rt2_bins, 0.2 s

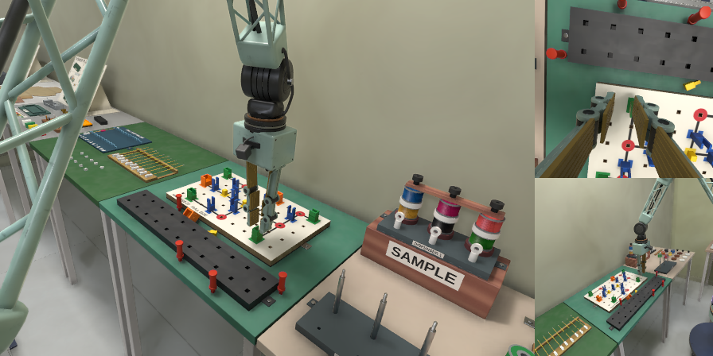R 625 209 86, 2 0 -100, 0 100 0, 31. Base. Camera 103 -249 530, 69 58 -43, 67 -74 7

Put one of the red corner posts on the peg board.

0 93 122 128 128 128 128 210 128 128 128
